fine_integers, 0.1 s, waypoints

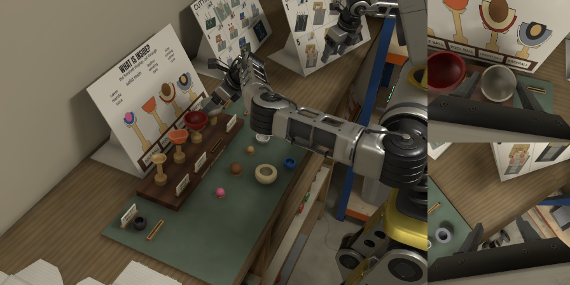R 347 -415 165, 24 -11 -96, -42 -91 0, 70. L 615 -63 107, 58 1 -82, 1 -100 0, 80. Base. Camera 54 1018 992, 35 -68 -65, -89 -46 0
34735,-41452,16495,29888,-6662,4020,7000,61499,-6344,10659,-29881,-71,-9510,8004,0,0,0

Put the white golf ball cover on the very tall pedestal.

34761,-41389,16497,29889,-6664,4019,7000,61500,-6341,11043,-29987,53,-9412,7983,0,-2,2
